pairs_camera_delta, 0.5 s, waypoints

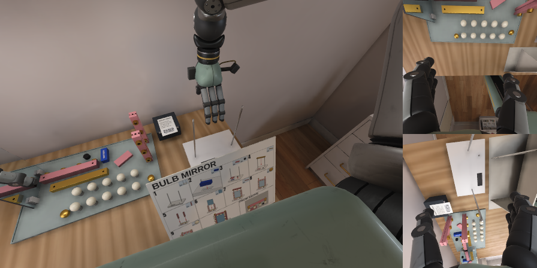R 16 -103 528, -2 67 74, 33 71 -63, 126, tips 0 -81 142, 23 80 143, 0 80 143, -23 80 143. L -420 112 294, 0 60 80, 95 -24 18, 126, tips 0 76 145, 23 -74 147, 0 -74 147, -23 -74 147. Base. Head -17 53. Camera 1431, 0 -60 -80

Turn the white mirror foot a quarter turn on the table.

R: position x=-2 y=+119 z=+160 rotation rx=+0.3 ry=-1.1 rz=-1.2 thumb thumb_x=+0 thumb_y=+0 thumb_z=-1 index index_x=+0 index_y=-1 index_z=+0 middle middle_x=+0 middle_y=-1 middle_z=+0 ring ring_x=+0 ring_y=-1 ring_z=+0 | L: position x=+0 y=+0 z=+0 | head pan=+0.1 tilt=-0.1
